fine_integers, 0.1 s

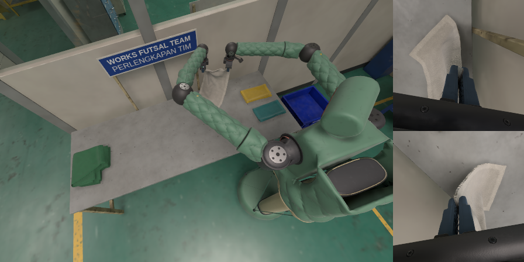R 898 92 1140, 12 -1 -99, -86 50 -11, 4. L 975 283 1139, 12 0 -99, 95 -30 11, 4. Base. Camera -75 601 2160, 46 -7 -88, -33 -94 -9
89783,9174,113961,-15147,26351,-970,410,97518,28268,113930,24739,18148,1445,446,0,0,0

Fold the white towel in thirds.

90560,7557,116466,-16230,25563,-1162,0,96916,27319,116402,24191,18577,1685,26,4,3,2
